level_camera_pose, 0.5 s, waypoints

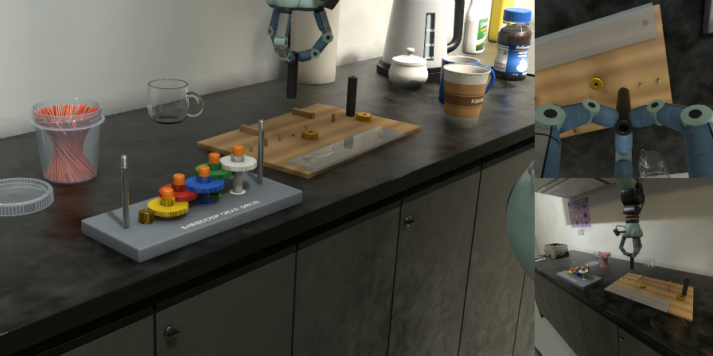R 51 289 1367, -1 100 1, -99 0 -11, 12, tips 0 -15 132, 12 7 132, -12 7 132. Base. Camera 447, 1 34 94, 100 -3 0
R513572592499600501401500489012t500500500i500500500m500500500 B500500500

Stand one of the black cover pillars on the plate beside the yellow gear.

R491565551499600500401499489000t500506497i492495494m508495494
